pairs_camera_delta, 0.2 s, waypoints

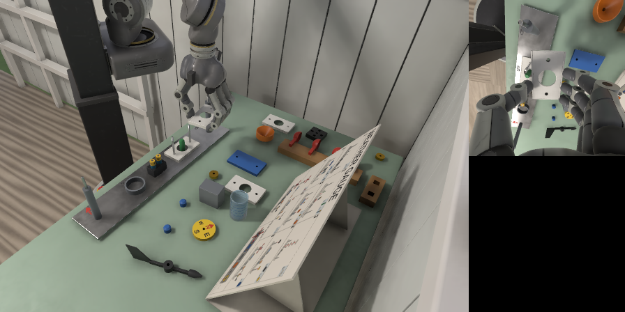R -86 -111 879, -6 75 65, 91 31 -27, 52, tips 0 -38 175, 30 37 178, 0 37 178, -30 37 178. Base. Camera 665, 4 -74 -68

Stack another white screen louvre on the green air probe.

position x=-50 y=+5 z=-3 rotation rx=+0.0 ry=+5.2 rz=+6.2 grip=-15 thumb thumb_x=+0 thumb_y=+26 thumb_z=-7 index index_x=+0 index_y=-14 index_z=-3 middle middle_x=+0 middle_y=-15 middle_z=-3 ring ring_x=+0 ring_y=-15 ring_z=-3 | base forward=+0 left=+0 turn_left=+0.0
